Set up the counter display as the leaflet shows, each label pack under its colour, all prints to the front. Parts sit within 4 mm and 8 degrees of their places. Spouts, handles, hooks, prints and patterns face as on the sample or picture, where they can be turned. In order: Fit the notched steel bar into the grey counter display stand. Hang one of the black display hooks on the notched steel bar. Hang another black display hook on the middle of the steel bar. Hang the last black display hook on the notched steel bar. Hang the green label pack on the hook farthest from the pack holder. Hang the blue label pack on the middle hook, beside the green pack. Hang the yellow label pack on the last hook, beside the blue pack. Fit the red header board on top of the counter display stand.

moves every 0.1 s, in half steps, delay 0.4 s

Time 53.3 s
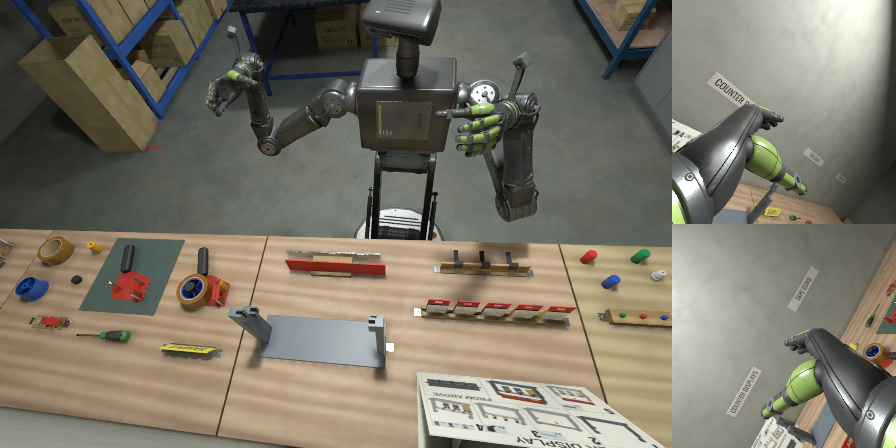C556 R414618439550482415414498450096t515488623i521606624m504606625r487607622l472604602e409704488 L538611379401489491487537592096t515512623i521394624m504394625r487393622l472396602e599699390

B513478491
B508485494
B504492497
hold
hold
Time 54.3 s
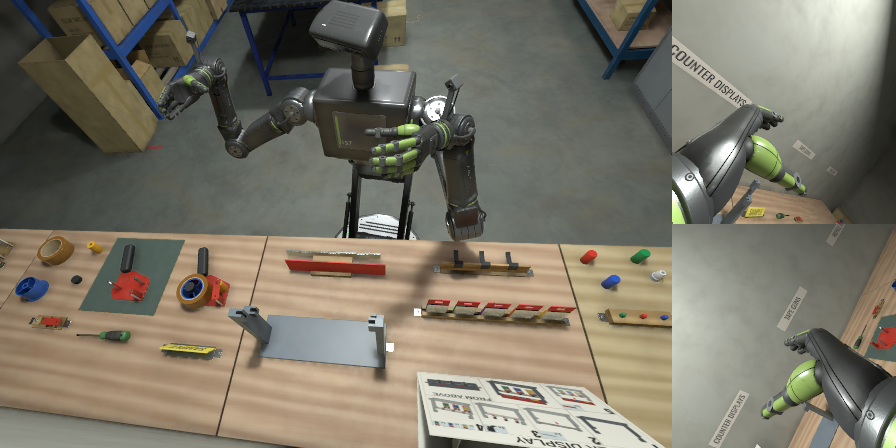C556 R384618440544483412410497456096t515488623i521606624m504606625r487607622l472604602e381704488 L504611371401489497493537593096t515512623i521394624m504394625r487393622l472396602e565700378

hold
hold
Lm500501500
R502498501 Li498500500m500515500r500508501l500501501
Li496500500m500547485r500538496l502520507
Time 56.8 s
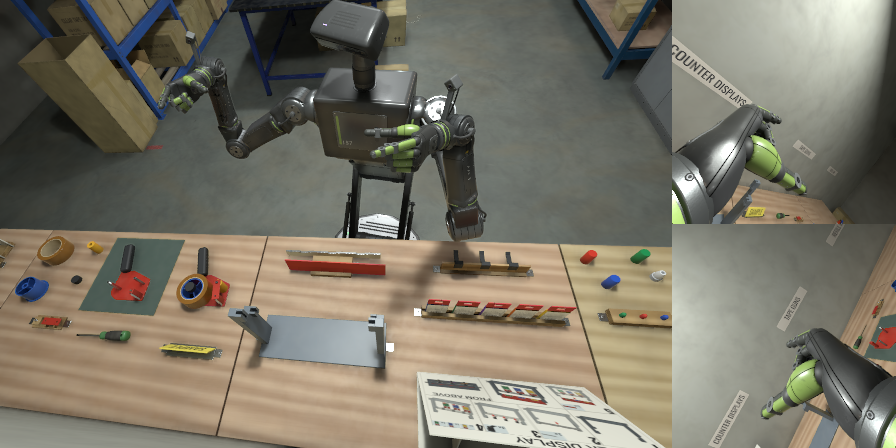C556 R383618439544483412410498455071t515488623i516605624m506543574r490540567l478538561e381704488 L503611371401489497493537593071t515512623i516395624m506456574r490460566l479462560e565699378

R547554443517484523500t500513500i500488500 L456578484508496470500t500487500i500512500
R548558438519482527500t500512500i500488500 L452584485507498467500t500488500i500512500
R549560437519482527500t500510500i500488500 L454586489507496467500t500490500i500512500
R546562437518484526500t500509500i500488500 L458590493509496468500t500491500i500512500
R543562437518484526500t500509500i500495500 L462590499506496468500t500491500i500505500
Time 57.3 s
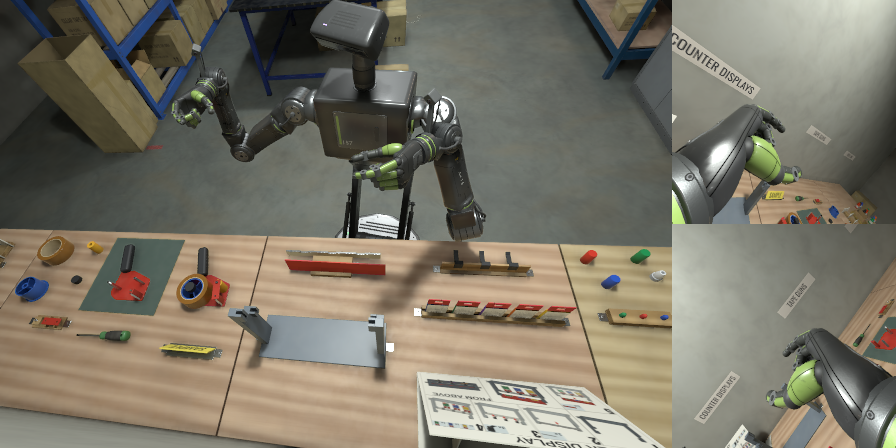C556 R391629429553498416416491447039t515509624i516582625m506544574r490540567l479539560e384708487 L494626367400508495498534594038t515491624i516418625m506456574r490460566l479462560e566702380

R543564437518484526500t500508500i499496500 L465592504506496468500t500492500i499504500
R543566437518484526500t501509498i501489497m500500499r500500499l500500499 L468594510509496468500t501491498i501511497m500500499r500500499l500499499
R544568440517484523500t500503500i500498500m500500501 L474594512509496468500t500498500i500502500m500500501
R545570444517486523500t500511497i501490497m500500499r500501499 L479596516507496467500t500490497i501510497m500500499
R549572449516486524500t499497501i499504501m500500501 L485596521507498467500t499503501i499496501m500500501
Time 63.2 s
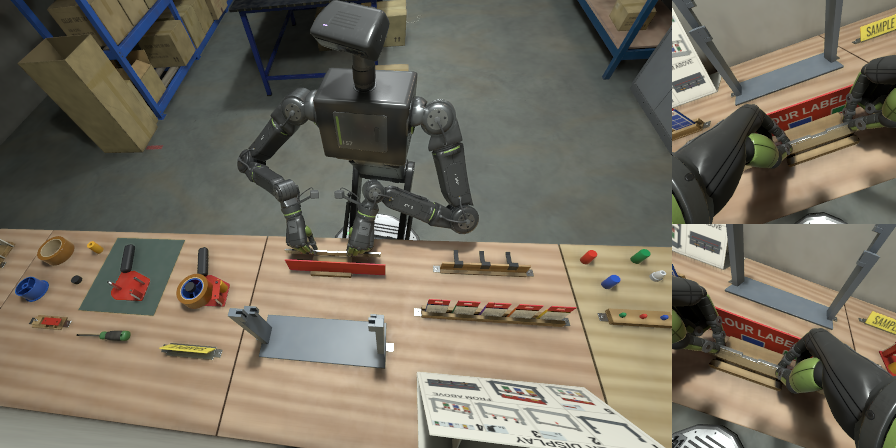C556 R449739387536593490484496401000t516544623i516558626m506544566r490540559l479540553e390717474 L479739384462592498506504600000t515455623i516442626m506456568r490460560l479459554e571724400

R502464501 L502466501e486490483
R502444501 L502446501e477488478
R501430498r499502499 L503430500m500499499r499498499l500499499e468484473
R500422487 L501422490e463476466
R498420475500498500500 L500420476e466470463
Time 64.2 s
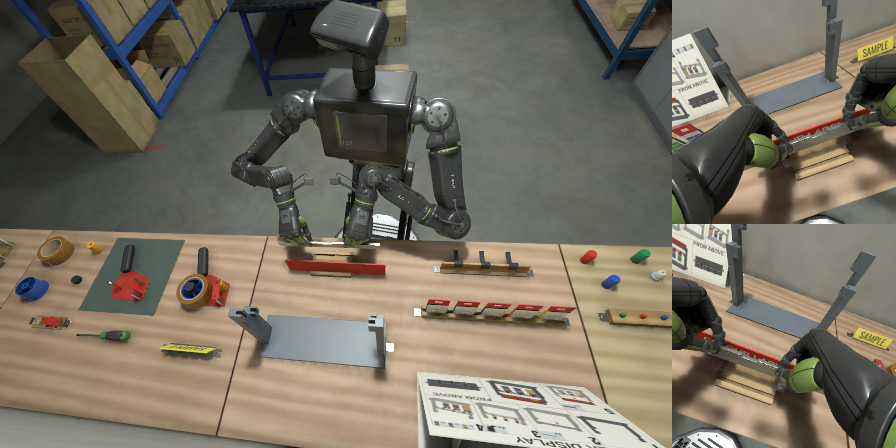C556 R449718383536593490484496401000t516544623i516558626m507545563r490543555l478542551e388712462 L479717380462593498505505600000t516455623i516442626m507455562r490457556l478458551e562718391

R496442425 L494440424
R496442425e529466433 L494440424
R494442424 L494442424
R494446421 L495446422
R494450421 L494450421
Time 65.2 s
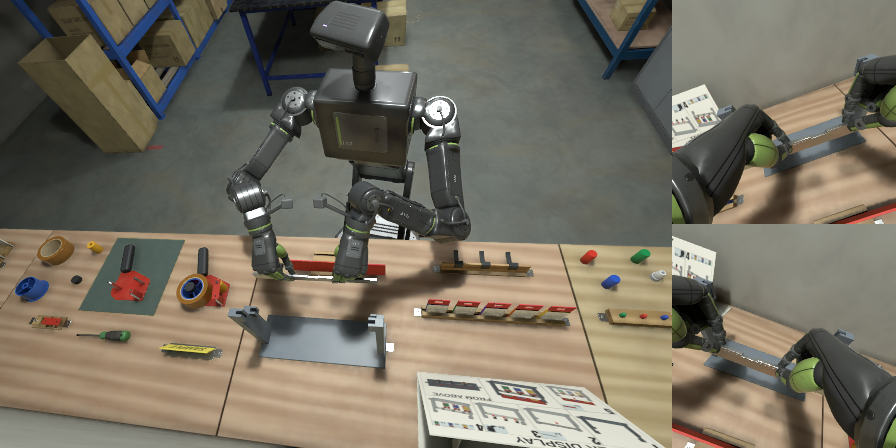C556 R444688340537593491485497401000t515544623i516557626m507545563r490543555l478542551e400692423 L474688336463593498506504600000t515455623i516442626m507455562r490457556l478458551e553694375

R496514470 L498512472
R498518487 L499516489
R498512499 L500512500499498502500e506506502
R502506504 L500506503
R502500504
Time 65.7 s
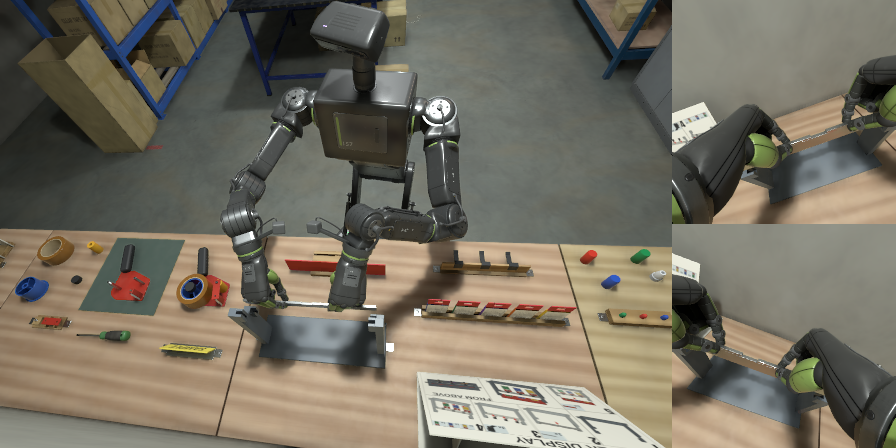C556 R443685322536593491484497401000t515544623i516557626m507545563r490543555l478542551e409682412 L473685319463593498506504600000t515456623i516442626m507455562r490457556l478458551e549686372

hold
hold
hold
hold
L500494506
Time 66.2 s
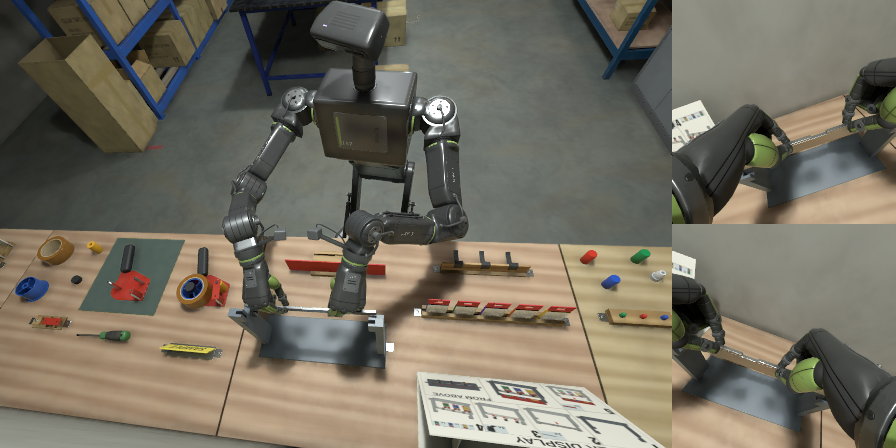C556 R442688321536593491484496401000t515544623i516557626m507545563r490543555l478542551e409683413 L472687317462593498505505600000t515456623i516442626m507455562r490457556l478458551e550688372

Ri511452465
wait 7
R503504505494500500500 L503504505494502500500
R503512508489500501500t506534480 L503512508489502501500t505465479i512548464
R503518508490500499500 L503516508490500499500
R503518505493500499500 L502516504493500499500
R503518500 L500516500
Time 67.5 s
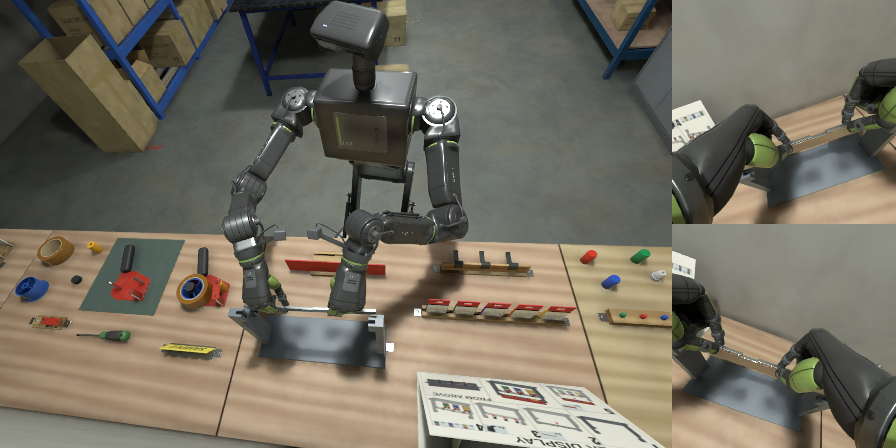C556 R442688321536593490484496401000t515544623i516557626m507545563r490543555l478542551e409683413 L472687318462593497505505600000t515456623i516442626m507455562r490457556l478458551e550688372

R501518496498498499500 L498516499
R497514497500498500500 L497512500
R494508500 L494508500499500502500t505467480i512549464
R497504500500502503500 L494508500500500503500
R500506500499502504500 L499510502502502504500
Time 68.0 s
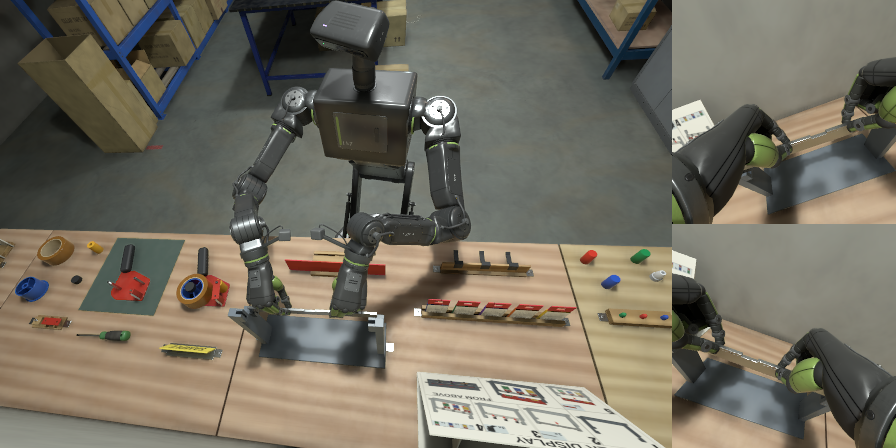C556 R443694321536592484484489402000t515543623i516557626m507545563r490543555l478542551e407689416 L473693318462592491505512599000t515455623i516442626m507455562r490457556l478458551e553692374

R504506501499502504500 L503514503500502506500
R504506501e511508496 L505516504
R506506500500500503500e511508496 L504516501
L503516500t504469482i512550463
hold
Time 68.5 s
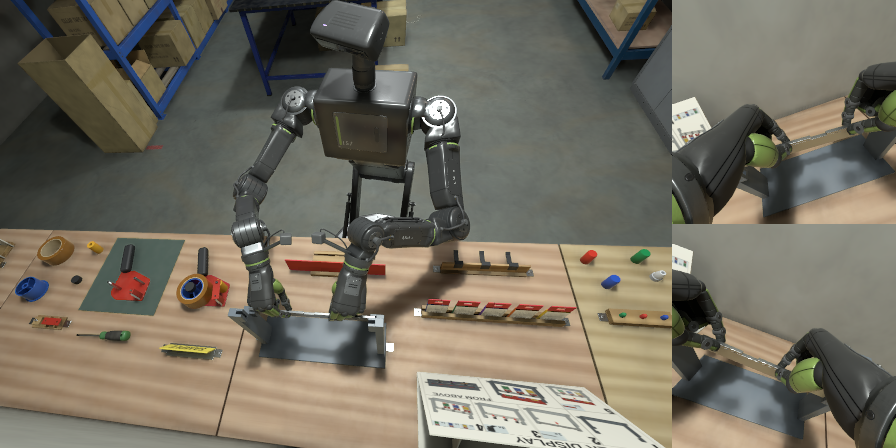C556 R442697321535592484483489402000t516543623i516557626m507545563r490543555l478542551e407691417 L472695317460591491506512599000t515455623i516441626m507455562r490457556l478458551e553694375

hold
R503496503 L503500503503500500500
R503486503502498501500 L503488505502498501500
R502484504500498503500 L502488507
R502486507499496502500 L502488513499498502500
hold
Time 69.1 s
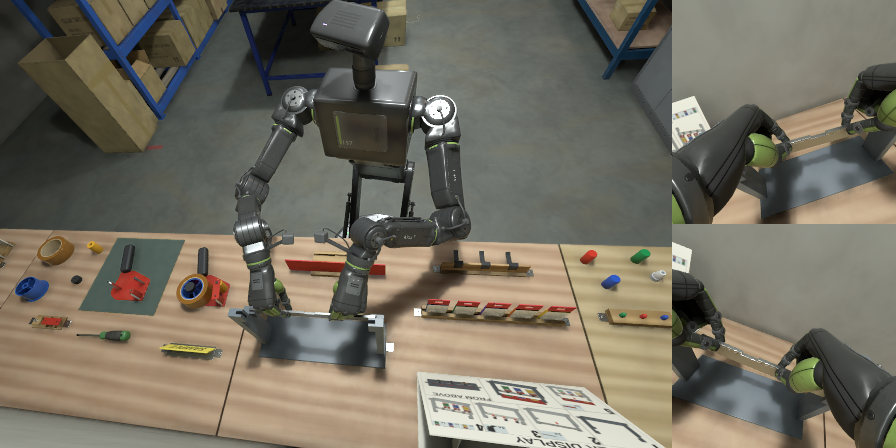C556 R442697321533593483483488402000t516543623i516557626m507545563r490543555l478542551e408691416 L472695317458590490506513599000t515454622i516441626m507455562r490457556l478458551e554696375

hold
hold
Rt505534480i512452464
hold
L500496503
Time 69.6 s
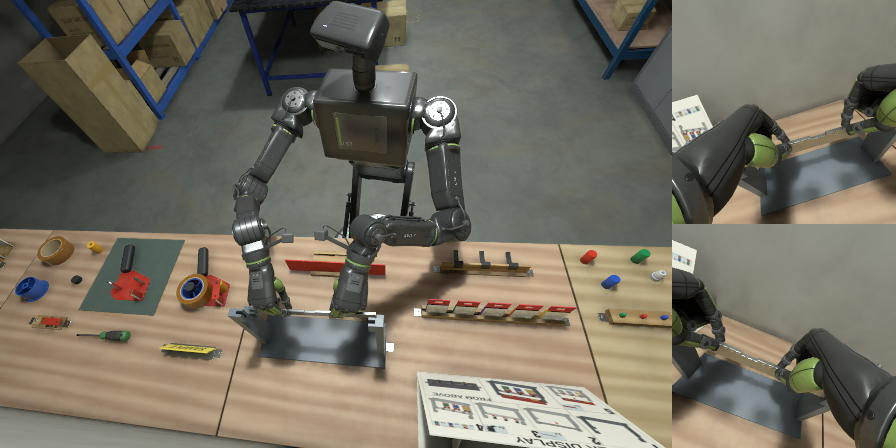C556 R442696321533593484485489402000t516543623i516557626m507545563r490543555l478542551e407690416 L472694319458590490504513599000t515455623i516441626m507455562r490457556l478458551e554696375

hold
R500496503500502503500 L499498502
R500498500 L500500500500502503500
R502500501500502503500 L503504500
R503500503499500504500 L504506501500500506500
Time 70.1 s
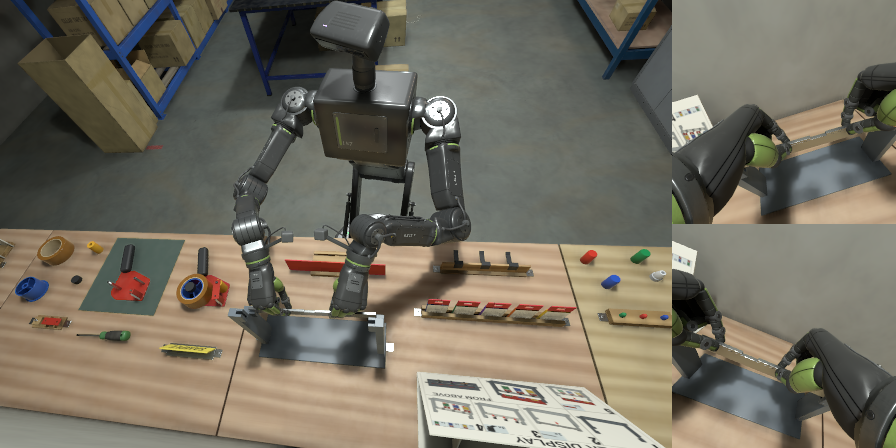C556 R442695321533593484485489402000t516543623i516557626m507545563r490543555l478542551e407690416 L472694319458590490504513599000t515455623i516441626m507455562r490457556l478458551e554696375

R503500503500500506500 L503506503500500506500
R503500503500500506500 L503504503499500504500
hold
hold
R502498501 L502498501
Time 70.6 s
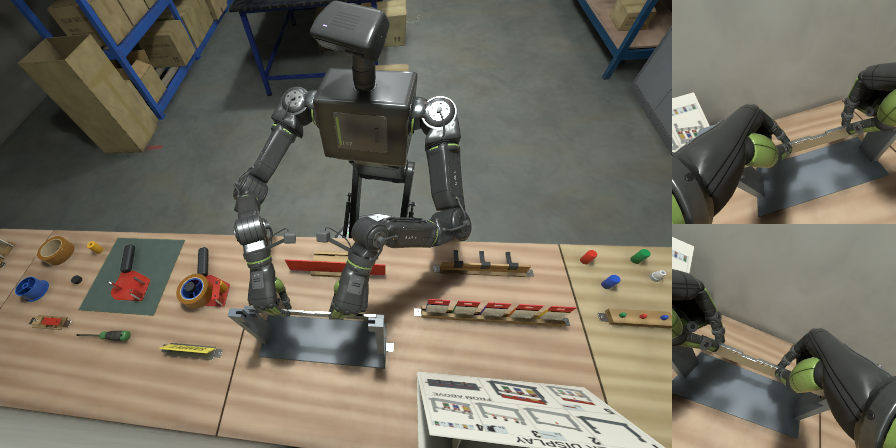C556 R442696321530594484485488402000t515543623i516557626m507545563r490543555l478542551e408690416 L472696318455589491504512599000t515455623i516441626m507455562r490457556l478458551e554697376

hold
Lt505469482i512550462
hold
hold
R502502504 L502502504
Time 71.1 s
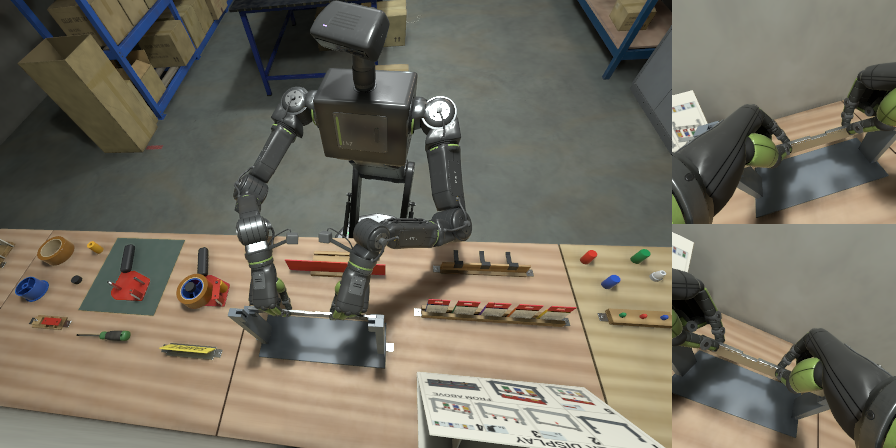C556 R442697321528595484485488402000t515543623i516557626m507545563r490543555l478542551e408690416 L472697318454588490504513599000t515455623i516441626m507455562r490457556l478458551e555698377

R502506504 L502506504502500501500
R503508503 L502508504
R503504503502500501500 L500504503
hold
R503500503t504526487i509460476 L500500503t504475488i509541475
Rt501509497i503485495 Lt501491497i503516495
R500498503t500499500i500501500 L500498503t500501500i500499500
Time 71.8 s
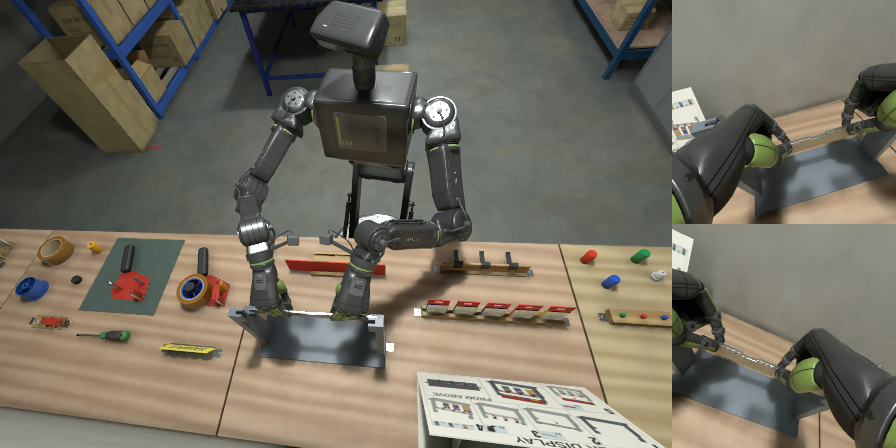C556 R442698321528595484485488402000t515543623i516557626m507545563r490543555l478542551e408691416 L472698318454588491504512599000t515455623i516441626m507455562r490457556l478458551e556699377

Rt500498500i499504500 Lt500501499i499495500
Rt500496499i498506499 Lt500503499i499494499
R502498501t500488500i499509499m500499505r500498504l501498503 Lt500513500i499491499m500501505r500502504l500502503
Rt500488500m500499504l500499503 Lt500515501i499494500m500501504l501503505
Rt500492501i500503500m500499508r500498507l500499504 Lt500511501i499499500m500501508r500502507l501502506
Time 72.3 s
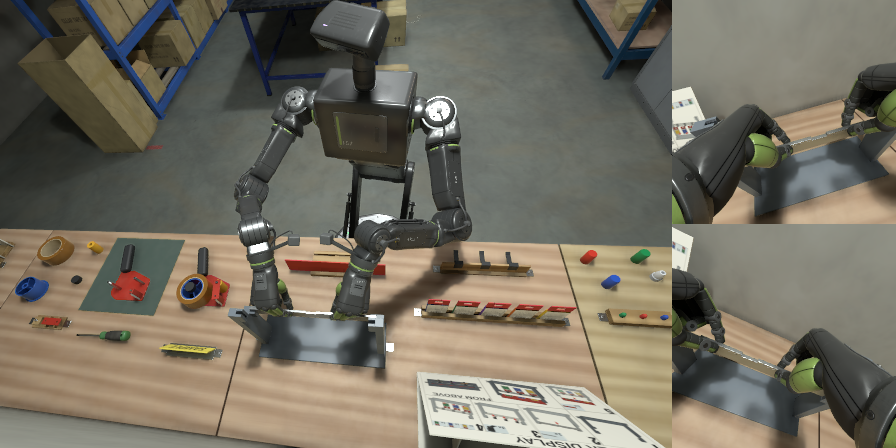C556 R442698321527595485485489402000t515541624i517557626m507545563r490543555l478542551e408690416 L472698318454588491504512599000t515458624i516442626m507455562r490457556l478458551e556699377

R502494504m500500505r500500504l500499502 L503494503t500504501i500502500m500500505r500500504
R500482503r500500502l501498504 L503482503r500500502l500500503
R500470506m500500502r500500502l501499504 L502468507m500500502r500500502
R503464524m500500502r500500502 L502462528m500500502r500500502l500500502e502482491
R504464548t500501500m499500503r500499503 L507464553t500502500i500498500r500500502
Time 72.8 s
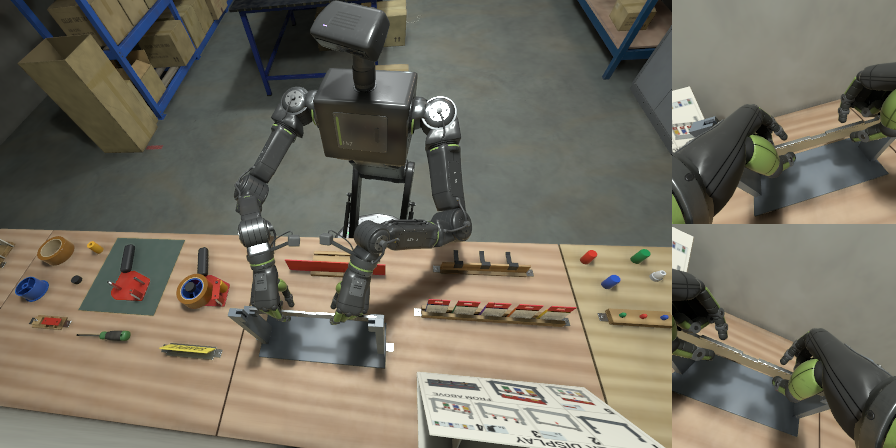C556 R443699321527595485485489402012t515529624i515567625m507544567r490541560l478541554e408690416 L472699318454588491504512599012t515471624i515432625m507456567r490459560l478460555e555699377

R499472575498500499500t500506499i500495499e468514528 L521474576m499500502r500500502l501500501
R492488593t500501500i499500500e459530544 L538488588501502498500t500502500m499500502
R472510592496498499500t501506499i501494499m500500499e449536562 L562506575503502497500r500501501
R452526580493498499500t500498501i500501501m500500501r500500501e446542578 L582520555m500500501
R440538570493498499500l500500501 L591528541503502497500
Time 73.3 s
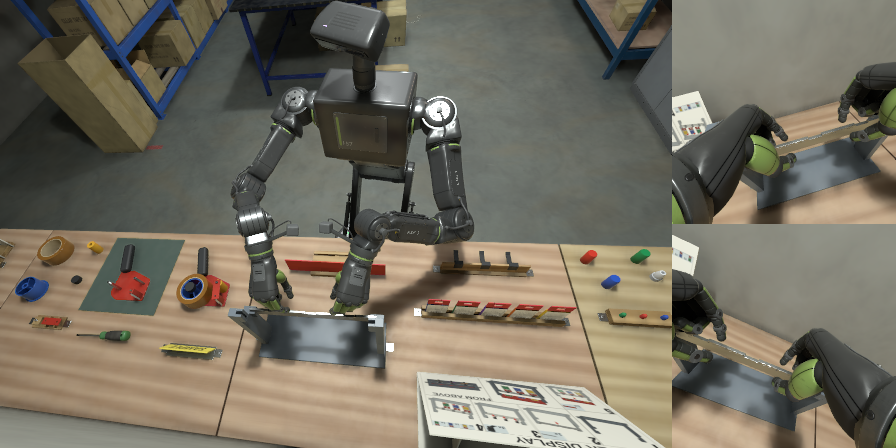C556 R443692326527595485485489402011t515528624i515566625m507544573r490541564l478539559e405688417 L473692324454588491503512599012t515472624i515434625m507456572r490459564l478460559e556697376

R435544563493496499500 L595532534
R434544562492496501500t500498500 L596532532504502498500
R434542562492498501500 L595532534504502495500
R441538557493498499500e467514603 L595530534
R449534551493498499500 L595530534503502497500
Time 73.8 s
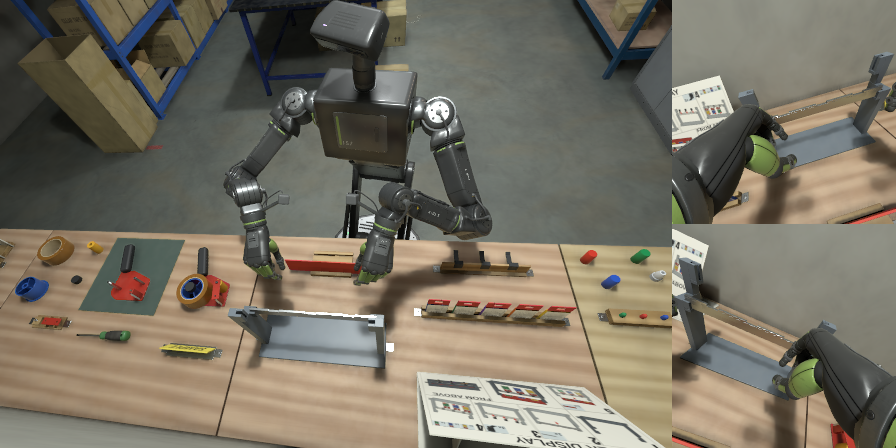C556 R434695348528594480485483403008t515531624i516564626m506543574r490540566l478539559e392698436 L491694341455589492504511599014t515474624i515432625m506456574r490460566l479460559e573703382

R460526537494498500500 L595532531504502498500
R472518526497498500500 L592530531504500498500
R484510515 L580526526503500497500e589446584
R491506511498500499500 L566522522501502498500e575432575
R493504508 L558520521501502498500e552456571
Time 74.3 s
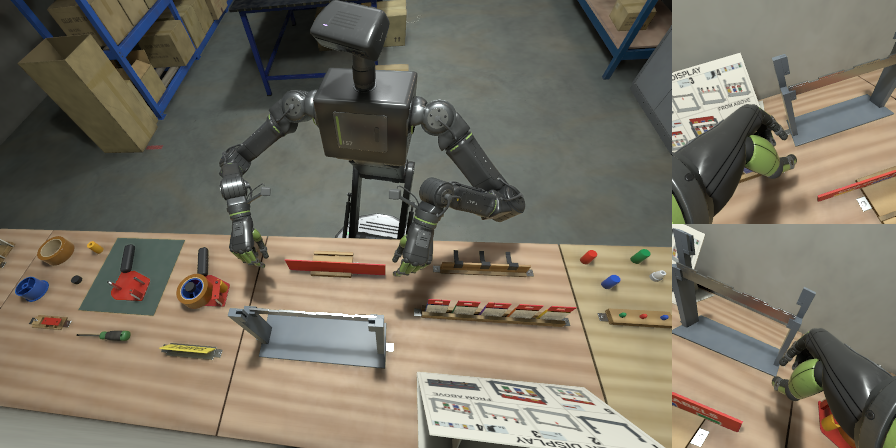C556 R417706364528592473488475404010t515529624i515564626m506543574r490540566l478539560e381702464 L517703350456590494506509599014t515474624i515432625m506456574r490460566l479460559e601705399

L559522524501502498500e521512576
R497498503499500502500 L563526525501502498500e504548585
L566532525
L566538525501500498500
L563542525
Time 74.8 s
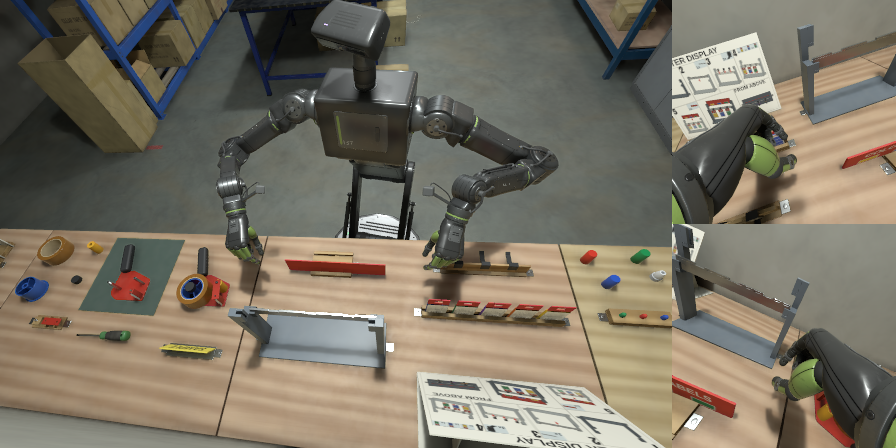C556 R412710368529591471489473404010t515529624i515564626m506543574r490540566l478539560e379701473 L538710356458591496507507600014t515474624i515432625m506456574r490460566l479460559e623692422

L556544524
L548544520
L537536516
L526526512
L516518509
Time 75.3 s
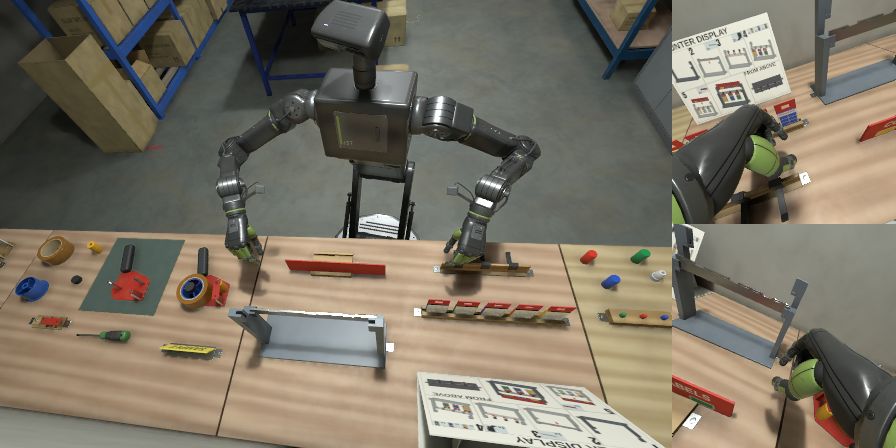C556 R412710368528591471489473404010t515529624i515564626m506543574r490540566l478539560e379701473 L556720363458591498508506600014t515474624i515432625m506456574r490460566l479460559e622704446

L509512505
L503504503
L502500501
hold
hold
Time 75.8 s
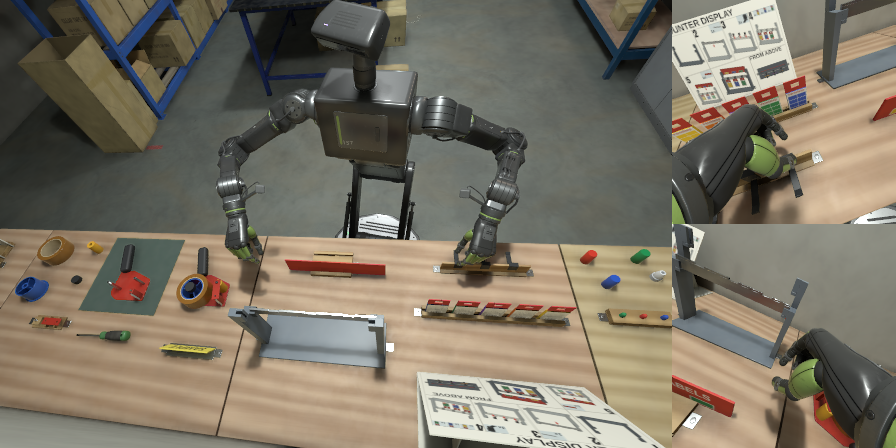C556 R412710368528591471489473404010t515529624i515564626m506543574r490540566l478539560e379701473 L566730367459591498507506600014t515474624i515432625m506456574r490460566l479460559e619708459

hold
hold
hold
R499500502 L498498499
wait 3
L504514498501498498500
L508530497
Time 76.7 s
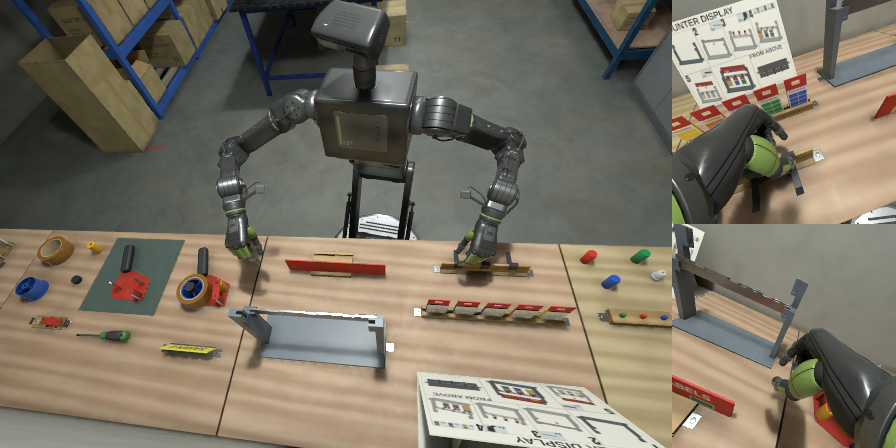C556 R412710368528591471489473404010t515529624i515564626m506543574r490540566l478539560e379701473 L566731367459591498508506600014t515474624i515432625m506456574r490460566l479460559e619708459

L507538498
R500498500 L506536502t500495500i500505500
L503528503i500509500
L502518501t500495500i500505500
L500510500t500495500i500505500
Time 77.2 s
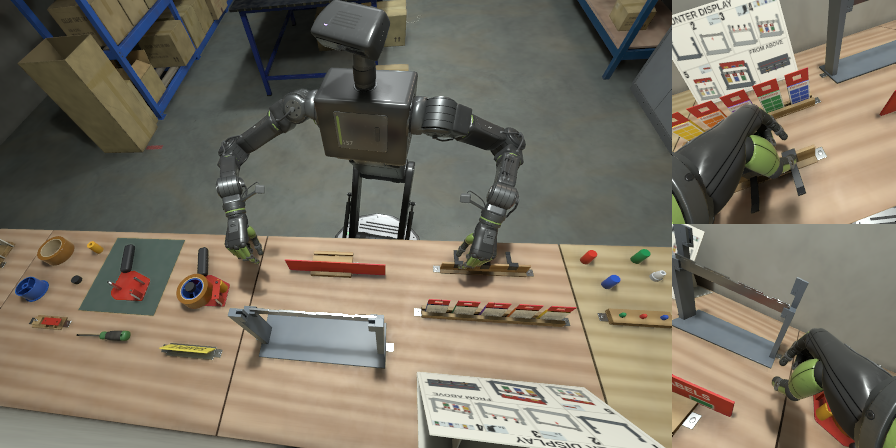C556 R412710368528591471489473404010t515529624i515564626m506543574r490540566l478539560e379701473 L567735366459591498507505600014t515474624i515432625m506456574r490460566l479460559e618709460

Lt500498499i500502499
Lt501494498i501507498m500500498r500500499l500500499
Lt501490497i502509497m500500497r500500497l500500497
Lt501489497i501508497m500500497l501500497
L500496500m500500497r500500497
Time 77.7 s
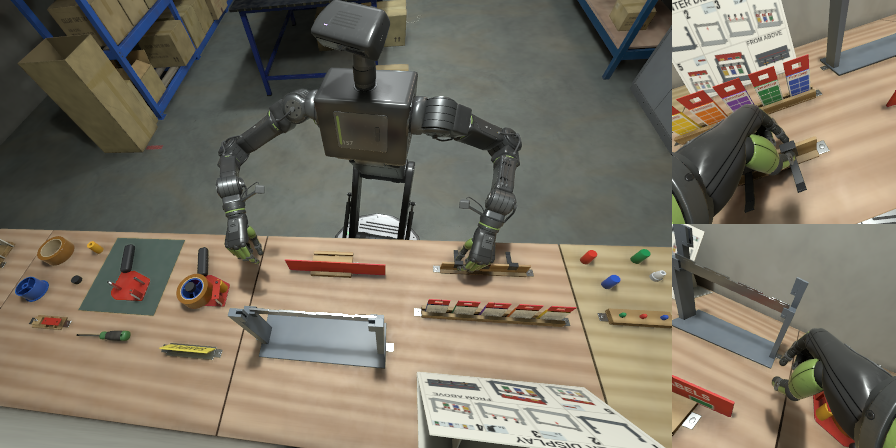C556 R412710368528591471489473404010t515529624i515564626m506543574r490540566l478539560e379701473 L568741367459591498507505600005t515468625i515439625m506456574r490460566l479460559e616710462

L500488500i501507498m500500497r500500497l501499498
L500480500m500500497l500500498
L500476500m500500497r500500497l500500498
L500476500m500500497r500499497l500500498
L500480500
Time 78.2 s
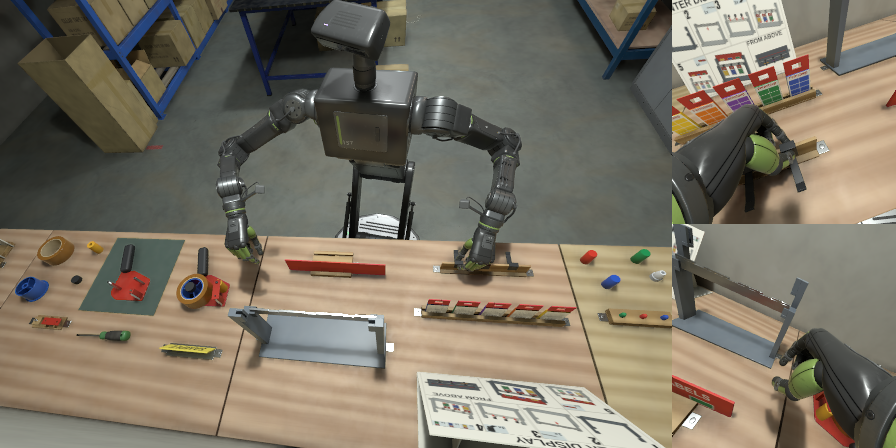C556 R412710368528591471489473404010t515529624i515564626m506543574r490540566l478539560e379701473 L568741367459591498507505600002t515467624i516443624m506456570r490460562l479460556e616710462

L499486502m500500497r500499498l500499498
hold
Li501508497m500500497r500499498l500499498
L500498500
hold
